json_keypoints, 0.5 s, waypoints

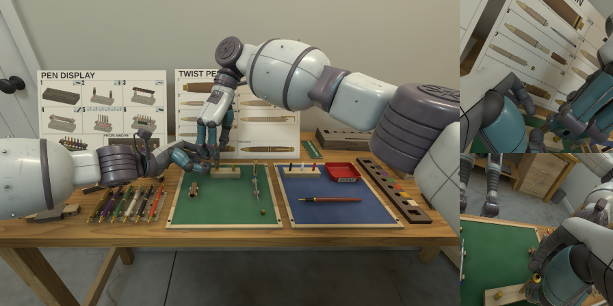R 805 37 94, 0 0 -100, -82 57 0, 21, tips 22 37 153, 34 79 155, 9 79 154. L 809 61 45, 7 -91 -40, -99 -13 10, 13, tips 24 -34 134, 26 -81 136, 8 -54 93. Base. Head 0 32. Camera 268 0 421, 84 0 -53, 0 -100 0
{"right": {"points": [805.7, 37.6, 213.6, 821.9, 25.5, 93.5, 788.3, 49.0, 93.6], "thumb": [21.7, 37.4, 153.0], "index": [33.5, 78.9, 154.9], "middle": [9.1, 78.7, 154.3]}, "left": {"points": [799.8, 170.5, 93.3, 792.4, 59.1, 46.4, 825.1, 63.3, 42.9], "thumb": [24.0, -34.4, 133.7], "index": [26.0, -81.4, 135.6], "middle": [8.4, -54.5, 92.6]}, "base": [0.0, 0.0, 0.000], "head": [0.004, 0.564]}

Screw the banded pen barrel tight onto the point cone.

{"right": {"points": [805.9, 38.4, 213.8, 817.5, 28.9, 93.9, 793.1, 45.9, 93.8], "thumb": [21.7, 41.4, 153.0], "index": [33.6, 70.8, 154.5], "middle": [9.1, 72.0, 154.4]}, "left": {"points": [799.6, 171.0, 93.4, 792.0, 59.5, 46.6, 825.1, 63.8, 43.1], "thumb": [24.0, -34.5, 133.7], "index": [26.1, -80.8, 135.5], "middle": [8.4, -54.0, 91.9]}, "base": [0.1, 0.1, 0.000], "head": [-0.001, 0.576]}
